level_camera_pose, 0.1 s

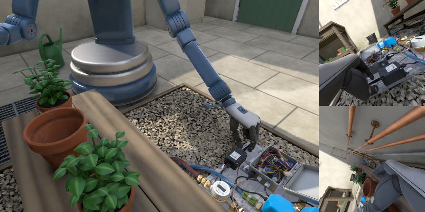R -538 223 523, 99 -1 -12, -11 42 -90, 136, tips 21 -16 175, 30 148 177, 6 149 178, -18 150 173, -40 147 146. L 368 682 619, 14 93 -33, -64 34 69, 11, tips 21 -45 177, 22 -89 178, 10 -64 94, -14 -61 83, -31 -58 75. Camera 775, -1 59 81, 100 2 0
R365556381599499488489542410136t500500500i500500500m500500500r500500500l500500500 L592671405514593467436534569011t500500500i500500500m500500500r500500500l500500500

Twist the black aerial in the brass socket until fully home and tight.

L592670405516596478436527572024t500512500i500489500m499502508r500505506l501502508
